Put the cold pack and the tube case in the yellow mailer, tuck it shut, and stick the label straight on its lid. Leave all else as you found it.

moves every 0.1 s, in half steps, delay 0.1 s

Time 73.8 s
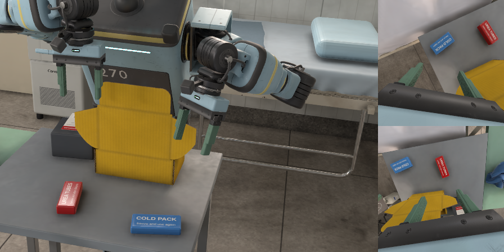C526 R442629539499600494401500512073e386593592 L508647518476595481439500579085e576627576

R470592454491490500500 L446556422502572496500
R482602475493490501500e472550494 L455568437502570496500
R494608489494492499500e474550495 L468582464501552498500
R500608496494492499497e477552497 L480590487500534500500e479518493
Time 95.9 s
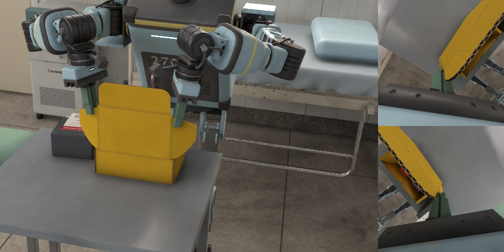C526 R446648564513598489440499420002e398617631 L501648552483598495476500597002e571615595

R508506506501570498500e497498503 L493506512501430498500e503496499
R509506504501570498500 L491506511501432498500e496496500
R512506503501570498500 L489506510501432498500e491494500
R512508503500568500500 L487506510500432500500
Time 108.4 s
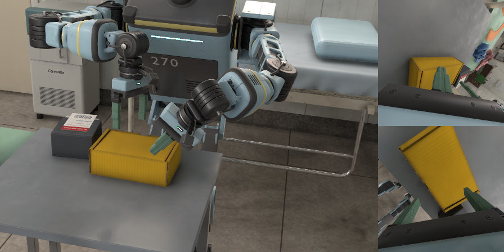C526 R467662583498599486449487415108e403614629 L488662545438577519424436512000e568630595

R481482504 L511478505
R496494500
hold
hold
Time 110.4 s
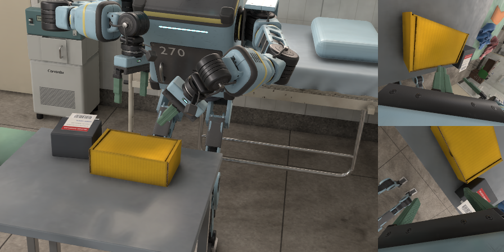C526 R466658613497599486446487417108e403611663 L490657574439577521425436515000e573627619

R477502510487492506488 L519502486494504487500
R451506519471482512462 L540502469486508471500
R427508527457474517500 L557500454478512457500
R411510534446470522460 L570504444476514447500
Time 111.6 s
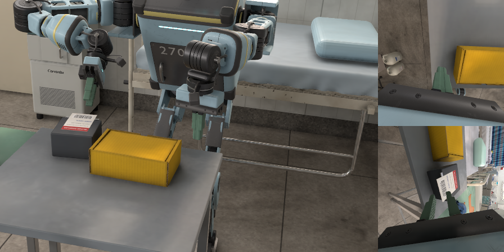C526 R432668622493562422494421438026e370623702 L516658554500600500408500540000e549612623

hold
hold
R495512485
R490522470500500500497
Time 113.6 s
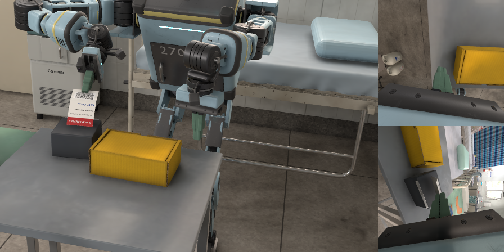C526 R434653610491547412495412453000e371621699 L516658554500600500408500540000e549612623

R587502433493508502500e572502389 L482504497494514504500
R585502433491508501500e582506397 L461506495488530508500
R586504435491508501500 L440508493481546514500
R586506435490508503500 L421512492476556516500
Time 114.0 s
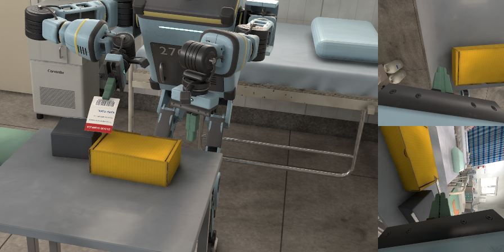C526 R452653596485542410493409459000e386621676 L510659553495600494416499554000e551613622

R583504436491508501500 L419510492474558518500e514508497
R583504438493508502500 L422512495476556516500
R570502448493506502500 L439508497481546514500
R552504462496504500500e561506471 L456506498486532509500
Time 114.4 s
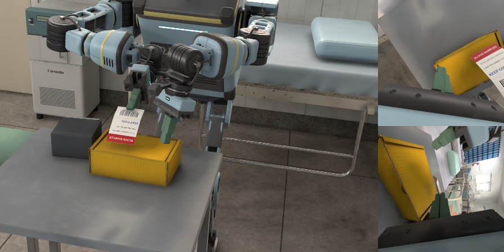C526 R470654582479536409492407465000e407624659 L493661552478596482445504584000e553615621

R525502480 L477500497491516505500
R507500494
L500500500
hold
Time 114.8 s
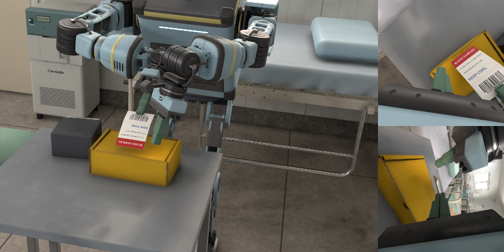C526 R475654578478535409492406466000e416625655 L489661551473594479455507589000e553617621

hold
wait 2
L502500501
hold
hold
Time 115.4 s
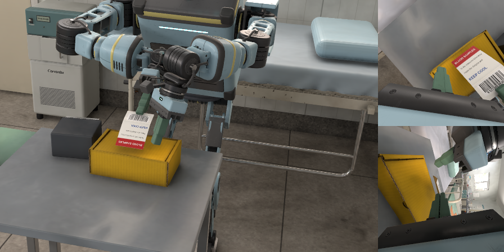C526 R475654578478535409492406466000e416625656 L489662551473594479454507589000e553617621

hold
R500512496 L482504508
R499524491 L466508515
R497530492 L458512518500502500500
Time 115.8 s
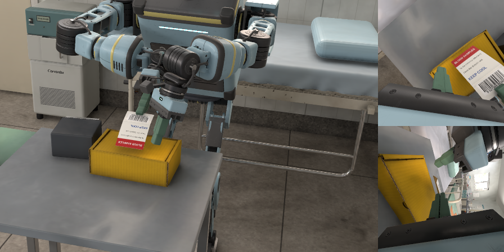C526 R475655578478535409492406466000e416626655 L488662552473594479454507589000e552617621

R499530497 L458510518
R501528503498502499500 L461510517
R503526510 L462510515498502499500
R504528512 L465514512
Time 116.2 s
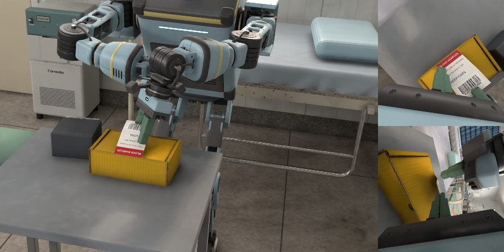C526 R475662577478534409492406467000e417630655 L479664556473594480455506589000e546618623

R502528512e502508501 L468518509
R503528510 L474520505
R504524506 L480522503
R501518503 L488524502
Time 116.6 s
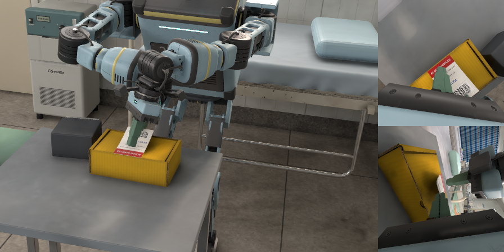C526 R475667579477534409491406467000e417632656 L472668558473594479456507589000e539620625

L496522500
L500522500
L500522500
R500500500 L500524500
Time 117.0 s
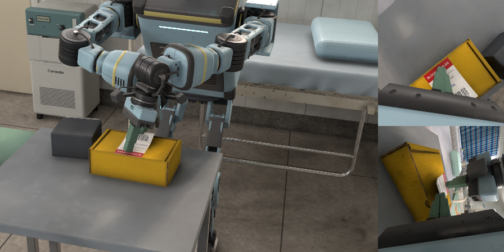C526 R476670580477534409492406467000e417634656 L470671558473594479456508589000e537622626

hold
hold
R500500500500500500514
hold
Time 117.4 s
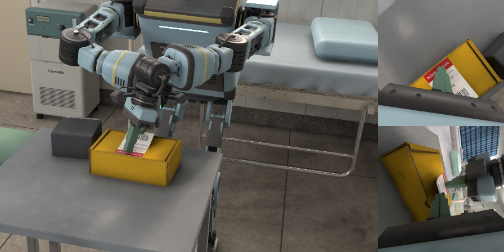C526 R476670580477534409492406467000e417634656 L470672558473594478456508589000e537622626

hold
hold
R501500509
R503498529
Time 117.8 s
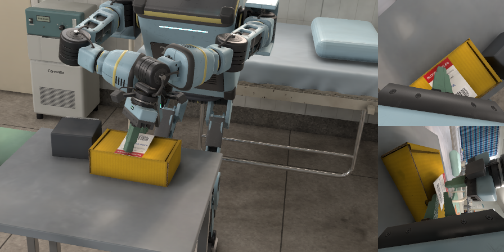C526 R476669580477534409492406467014e417634656 L470672558473594478456508589000e537622626

R486492540500500500506 L498512499505494504500
R452480535 L496490500507480514500
R424472524503500499508e427472533 L493482497507478516500
R412468515507500498500e419460541 L493488486
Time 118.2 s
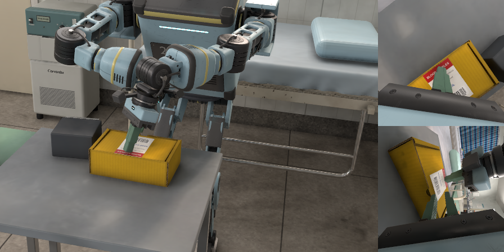C526 R471667587477534409492406467020e411633658 L470671558470593479450503586000e539623625

R411470503514500497509 L495504485501498503500
R411470491521500495500 L497518492
R418468480528498494509 L501512498
R420468475533498492500 L502494501
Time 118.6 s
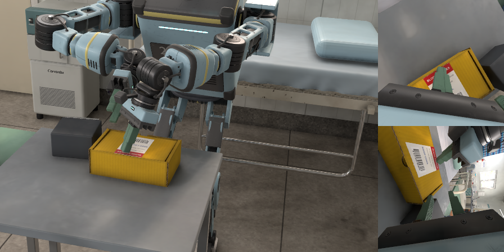C526 R452660588478543412490410458037e395625668 L469671556467592479445500584000e536623627

R427472478529500492509e469458531 L503486508e523488492
R441478481524500494500 L506490524e553490480
R455482484521498495500 L510500539
R457484485519500495505 L512504541
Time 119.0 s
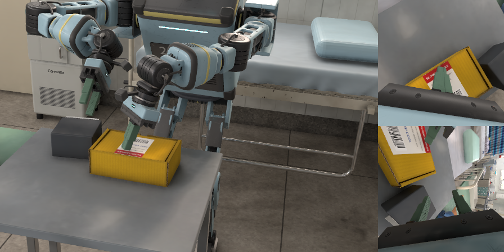C526 R436654584482562424486422440055e388616675 L469670558467592479446500584000e541621624

R454484486517500496500 L507510526
R456486487517500496500 L502518512500500500500
R471490491512500498500 L499506502
R493496497504500500500 L501488503
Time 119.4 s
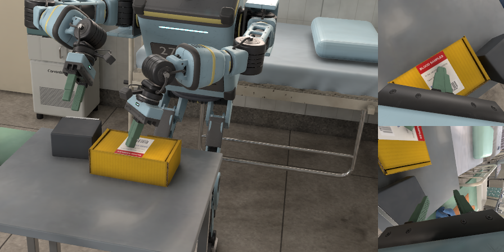C526 R427651581484573433483431429060e386613677 L471672564467592478445500584000e550623622

L506488522
L511498543
L508510533
L504516512
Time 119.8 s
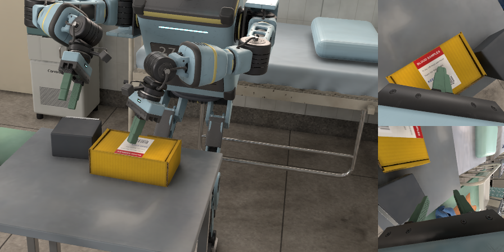C526 R426650580485574435483433428060e386613676 L472670569467592479445500584000e555622621

L499506502
L501488503
L505488519e516484498
L509498538
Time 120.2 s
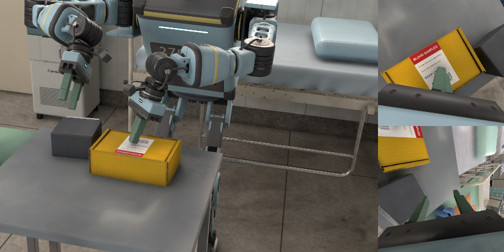C526 R426650580484574435483433428060e386613676 L472671571467592479446500584000e557622620

L507510531
L504518512
R498500499 L499516502
L500504500
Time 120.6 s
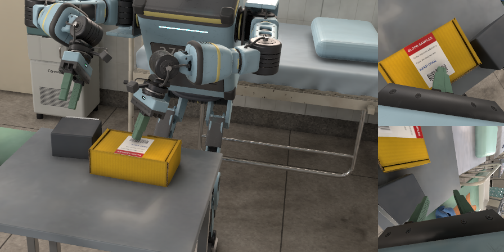C526 R426650580484574435483433428060e386613676 L474672577467592479446500584000e561622620

L501482498
L506456496500500500513
L532446491
L564454485500500500525
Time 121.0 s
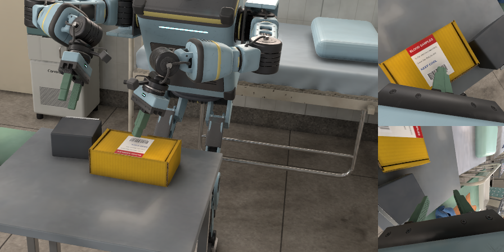C526 R426650580484574435483433428060e386613676 L474668576467592479446500584001e562620620

L582464479e566478501
L587468476500500500514
L586470478
L588474479503500499513
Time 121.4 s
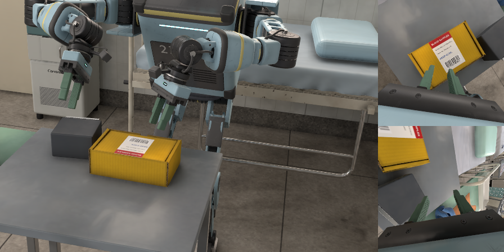C526 R426650580485574434483433428060e386612677 L490659572467592478445500584039e576615620

L587470476
L584472478500500500508
L571476483
L555482487e535488510
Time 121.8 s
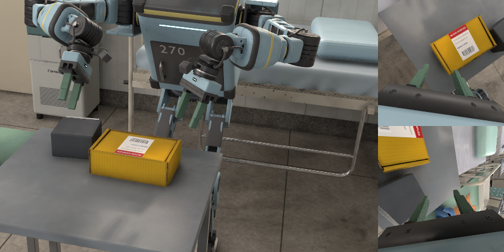C526 R426650580484574435483433428060e386612677 L509653567467592479445500584060e589615622

L529490492
hold
hold
hold
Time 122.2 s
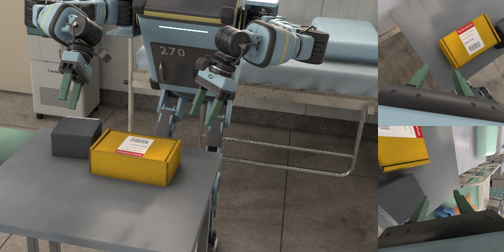C526 R426650580484574435483433428060e386613676 L517650566467592479445500584060e595613624

hold
hold
hold
hold
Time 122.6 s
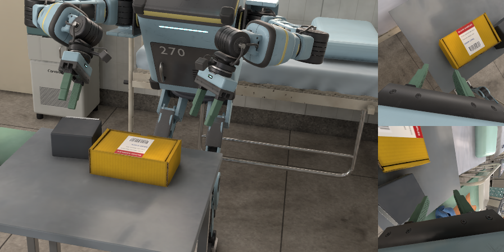C526 R426650580484574435483433428060e386613676 L517650566467592479445500584060e594613624

hold
hold
hold
hold
